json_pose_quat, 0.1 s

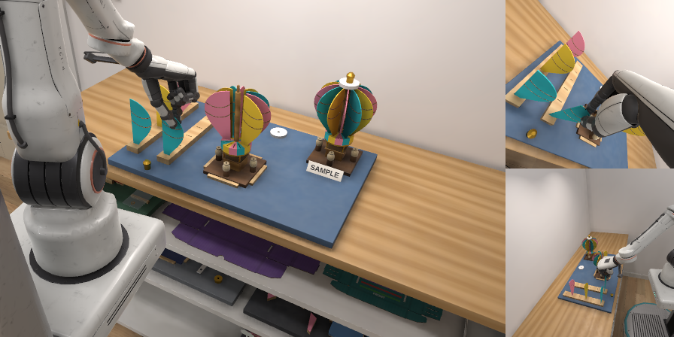R 515 26 1016, -4 -24 -97, 97 -23 2, 0, tips 22 54 176, 24 74 178, 9 62 104, -14 57 92, -30 56 84. Base. Camera -405 -441 1613, 78 21 -59, 30 -95 5
{"arm": {"position": [0.515, 0.026, 1.016], "rotation": [0.084, 0.780, 0.613, -0.092], "gripper": 0.000, "thumb": [0.022, 0.054, 0.176], "index": [0.024, 0.074, 0.178], "middle": [0.009, 0.062, 0.104], "ring": [-0.014, 0.057, 0.092], "little": [-0.030, 0.056, 0.084]}, "base": [0.000, 0.000, 0.000]}

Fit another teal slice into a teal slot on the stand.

{"arm": {"position": [0.514, 0.025, 1.021], "thumb": [0.022, 0.063, 0.173], "index": [0.025, 0.065, 0.175], "middle": [0.009, 0.062, 0.099], "ring": [-0.014, 0.057, 0.088], "little": [-0.029, 0.056, 0.080]}}
